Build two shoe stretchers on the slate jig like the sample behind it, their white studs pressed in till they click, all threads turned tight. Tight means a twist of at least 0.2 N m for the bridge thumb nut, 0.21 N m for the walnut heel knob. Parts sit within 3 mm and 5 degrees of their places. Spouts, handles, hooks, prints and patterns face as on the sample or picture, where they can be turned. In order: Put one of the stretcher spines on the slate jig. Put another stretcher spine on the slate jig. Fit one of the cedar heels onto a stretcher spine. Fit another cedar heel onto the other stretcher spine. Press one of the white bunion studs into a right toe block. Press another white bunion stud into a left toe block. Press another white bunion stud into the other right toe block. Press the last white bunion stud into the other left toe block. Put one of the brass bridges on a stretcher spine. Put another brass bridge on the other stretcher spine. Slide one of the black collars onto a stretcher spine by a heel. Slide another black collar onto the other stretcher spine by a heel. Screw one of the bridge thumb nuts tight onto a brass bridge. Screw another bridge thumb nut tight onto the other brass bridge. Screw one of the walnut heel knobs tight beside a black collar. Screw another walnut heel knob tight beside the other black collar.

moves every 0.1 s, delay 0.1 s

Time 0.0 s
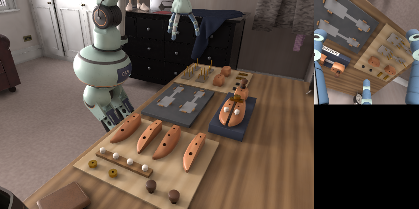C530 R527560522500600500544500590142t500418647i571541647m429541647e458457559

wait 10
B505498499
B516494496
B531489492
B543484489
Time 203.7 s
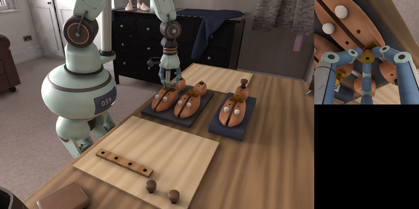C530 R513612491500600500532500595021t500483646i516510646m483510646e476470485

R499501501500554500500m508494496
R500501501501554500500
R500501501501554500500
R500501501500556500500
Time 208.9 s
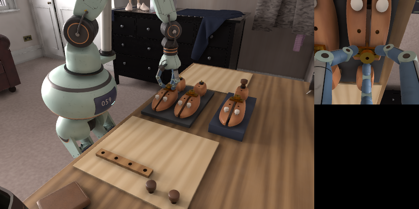C530 R514612491500600500437500578036t500474646i522513646m477513646e477470485

R501500501500449500500
R500500500500449500500
R500500500500452500500
R500500500500470500500
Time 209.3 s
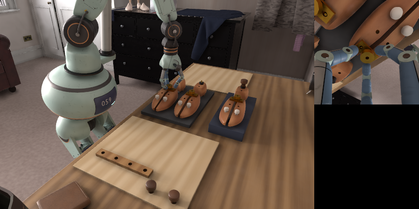C530 R514612492500600500401500511036t500474646i522513646m477513646e477470485

hold
hold
hold
Rt500511500i491495500m510495500
Rt500502499i497498499m504498499
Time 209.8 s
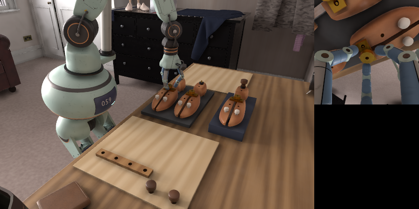C530 R514612492500600500400500494036t500474646i522513646m477513646e477470485

Rt500503500i498499500m503498500
Rt500504501i497498501
Rt500503501i498498501m500500501
Rt500505500i496498500m500500499
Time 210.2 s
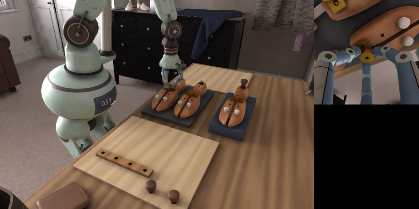C530 R514612492500600500400500494026t500480647i518511646m481511647e477470485

Rt500503499i497498499m504498499
Rt500506497i493496496m508495496
Ri492495495m509495496
Rt500506497i492495496
R500500500500512500500m508496497
R500500500500534500500
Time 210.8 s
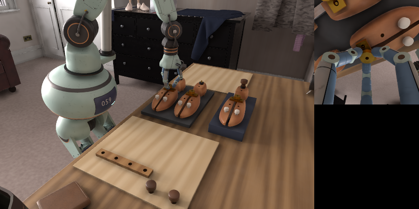C530 R514612492500600500400500497022t500483646i516509646m482510646e477470485

R500500500500549500500
R500500499500555500500t500506497i491496496m507495497
R499500499500554500500t500507497i489496495m508494496
R499500500500555500500t500508496i488495494m509493495
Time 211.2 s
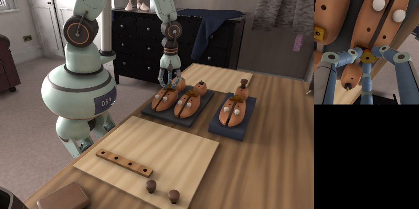C530 R514612492500600500423500564022t500483646i517509646m483510646e477470485

R500500500500555500500m510493495
R500500500500554500500
R500500500500555500500
R500500500500556500500
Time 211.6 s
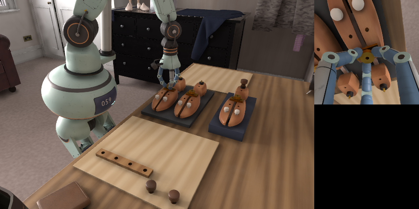C530 R514612491500600500496500600021t500483646i516509646m483510646e477470485

R500500500500555500500
R500500500500555500500
R500500500500554500500
R500500500500555500500
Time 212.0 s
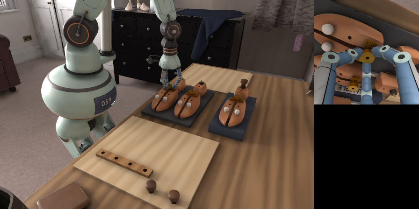C530 R513612492500600500571500570021t500483646i517509646m484510646e477470485

R500500500500555500500
R500500500500554500500
R500500500500554500500
R501500500501554500500
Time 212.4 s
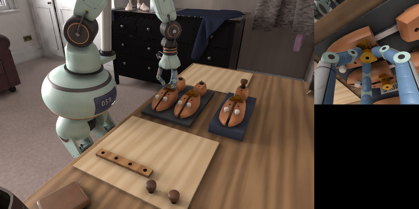C530 R513612492500600499600500494021t500483646i517509646m484510646e477470485

R501500500501555500500
R500500500500554500500m509495496
R500500500500555500500
R501500500500555500500
